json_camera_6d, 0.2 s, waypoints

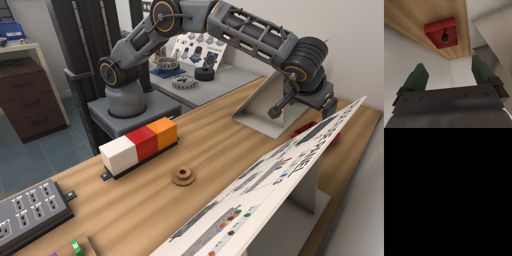R 334 -62 564, 52 43 74, -54 -51 67, 94. Base. Camera 1283, 2 -82 -58
{"arm": {"position": [0.334, -0.062, 0.564], "rotation": [-0.668, 0.743, 0.031, -0.536, -0.510, 0.673], "gripper": 0.094}, "base": [0.000, 0.000, 0.000]}

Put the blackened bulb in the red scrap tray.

{"done": true}
